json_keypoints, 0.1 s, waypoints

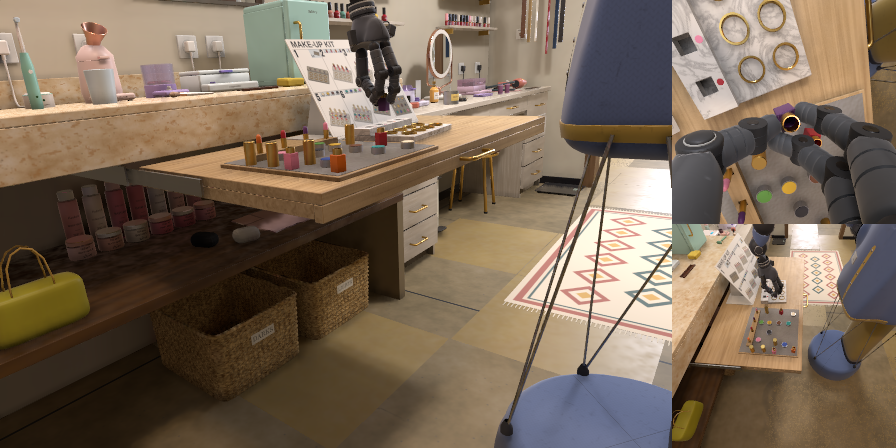R 583 19 928, -19 -2 -98, -91 38 16, 0, tips 0 -14 175, 15 19 179, -15 -5 170. Base. Camera 5 999 987, 57 -76 -31, -81 -58 -7
{"arm": {"points": [605.6, 21.3, 1045.7, 592.4, 14.8, 926.2, 574.2, 22.4, 929.5], "thumb": [0.0, -13.6, 174.6], "index": [15.2, 18.7, 179.4], "middle": [-15.2, -5.4, 170.3]}, "base": [0.0, 0.0, 0.000]}

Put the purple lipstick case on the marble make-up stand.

{"arm": {"points": [630.5, -56.1, 1043.1, 621.2, -61.4, 923.2, 603.0, -53.7, 925.9], "thumb": [0.0, 4.4, 166.6], "index": [15.2, -11.2, 165.4], "middle": [-15.2, -7.0, 169.6]}}
